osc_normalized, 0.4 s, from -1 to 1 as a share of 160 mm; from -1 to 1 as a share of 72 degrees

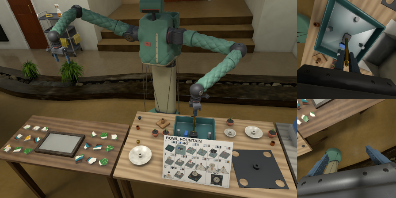R 700 -577 542, 0 0 -100, 0 -100 0, 110. L 725 529 258, 0 0 -100, 91 41 0, 13. Base. Camera 1815 702 1263, -71 -34 -62, -37 92 -9

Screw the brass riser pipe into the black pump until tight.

[0.000, 0.000, 0.000, 0.000, 0.000, 0.000, -1.00, 0.002, -0.006, -0.046, 0.000, 0.000, 0.000, 0.86, 0.000, 0.000, 0.000]
